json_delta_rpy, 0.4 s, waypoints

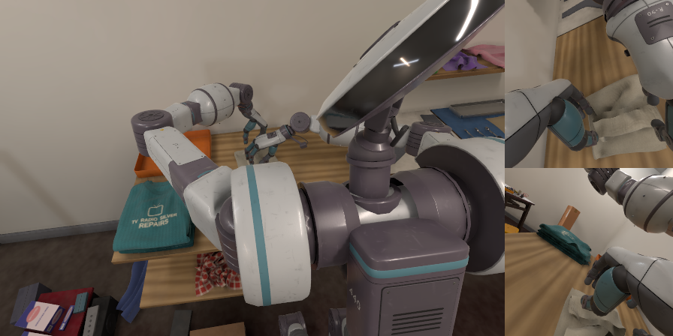R 653 153 868, -1 39 -92, -4 92 39, 25, tips 22 37 152, 30 81 154, 6 83 154. L 800 162 870, -13 35 -93, -33 87 38, 40, tips 21 -28 153, 30 -88 155, 6 -88 155. Base. Camera -178 213 1660, 71 -3 -71, -11 -99 -6

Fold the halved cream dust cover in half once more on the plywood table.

{"right": {"position": {"x": 2.1, "y": -14.5, "z": -25.4}, "rotation": {"roll": 5.9, "pitch": 0.2, "yaw": 0.0}, "grip": 0.25, "thumb": {"thumb_x": 0.0, "thumb_y": -4.2, "thumb_z": 0.7}, "index": {"index_x": 0.0, "index_y": 1.9, "index_z": 0.4}, "middle": {"middle_x": 0.0, "middle_y": -0.1, "middle_z": 0.0}}, "left": {"position": {"x": -7.5, "y": -12.8, "z": -22.6}, "rotation": {"roll": 6.9, "pitch": 2.4, "yaw": -3.0}, "thumb": {"thumb_x": 0.2, "thumb_y": 0.1, "thumb_z": 0.0}}, "base": {"forward": 0.1, "left": 0.0, "turn_left": 0.0}}
